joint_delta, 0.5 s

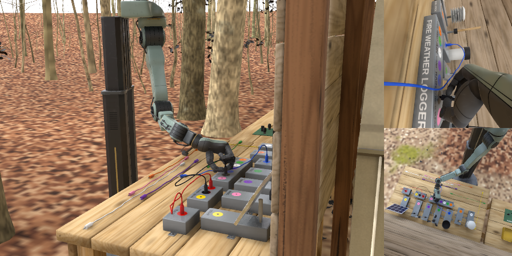R joints 69 22 69 60 -59 -125, 481 -562 67, 45 -59 -67, 88 44 19, 2, tips 22 36 129, 25 64 131, 8 52 90, -14 48 80. Torso joints 688. Base. Camera 497 -2195 625, -10 97 -23, 100 9 -2

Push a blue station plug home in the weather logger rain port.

R500501494502502495498t502522490i504482488m500499492r500500494
